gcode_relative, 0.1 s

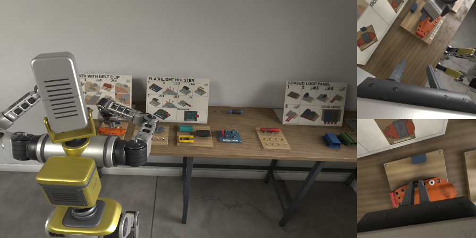R 497 33 33, 29 1 -96, 2 -100 0, 12. L 418 234 145, 16 -39 -91, -93 -36 0, 54. Base. Camera -570 -392 916, 80 0 -60, 3 -100 4

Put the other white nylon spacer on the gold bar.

T1 G91 G1 X0.0 Y0.0 Z0.5 A0.0 B0.0 C0.0 S22.2
